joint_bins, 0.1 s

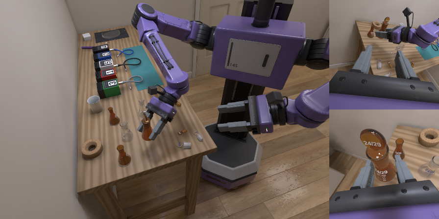R joints 131 46 42 118 24 72 83, 612 -245 122, 81 -21 -55, -25 -97 1, 47. L joints 140 27 35 101 55 -39 96, 549 -11 234, 21 -92 -35, -94 -29 20, 52. Torso joints 630. Camera 958 33 647, -63 -36 -69, -45 89 -6

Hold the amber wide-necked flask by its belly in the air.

131 139 126 131 135 107 115 102 133 111 127 120 125 126 141 127 128
